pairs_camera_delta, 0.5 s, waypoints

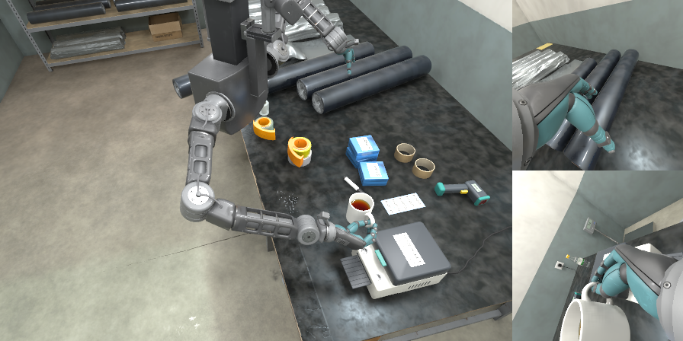R 377 178 1053, 81 -42 41, 56 77 -31, 3, tips 12 37 124, 20 54 124, 4 58 125, -13 54 122. L 461 -506 1566, 36 71 61, -32 71 -63, 96, tips 15 12 123, 21 -106 124, 4 -106 125, -13 -107 122. Base. Camera 1914, -5 -66 -75

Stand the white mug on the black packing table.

R: position x=-98 y=-14 z=+60 rotation rx=+0.4 ry=-5.6 rz=-6.6 grip=-3 thumb thumb_x=+16 thumb_y=+32 thumb_z=-16 index index_x=-1 index_y=-12 index_z=-5 middle middle_x=+1 middle_y=-11 middle_z=-5 ring ring_x=+2 ring_y=-8 ring_z=-3 | L: position x=+0 y=+0 z=-1 rotation rx=+0.1 ry=+0.0 rz=+0.0 | base forward=+0 left=+0 turn_left=+0.0
